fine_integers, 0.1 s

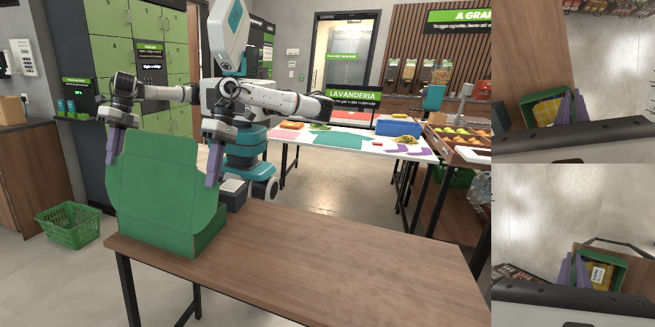R 638 -109 242, 38 4 -92, -92 -10 -38, 9. L 597 260 241, 37 4 -93, 92 10 37, 8. Base. Camera 1123 663 558, -81 -46 -36, -50 87 2
63807,-10855,24176,-21089,18815,-3712,940,59668,25961,24119,19074,21275,4125,759,0,0,0

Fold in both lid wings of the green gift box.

63572,-10904,24187,-21102,18841,-3684,965,59450,25887,24116,19092,21280,4104,656,13,-1,5
